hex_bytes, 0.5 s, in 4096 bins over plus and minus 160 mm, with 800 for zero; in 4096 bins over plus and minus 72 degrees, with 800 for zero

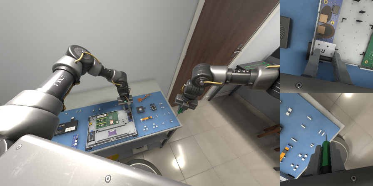R 265 530 324, 0 100 0, 92 0 -39, 16. L -107 657 418, 4 98 -17, -97 0 -26, 26. Base. Head 14 48. Camera 697, 0 74 67, 100 0 0

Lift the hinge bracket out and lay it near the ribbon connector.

800800800800800800FFF8198047B0800800800FFF800800800800800
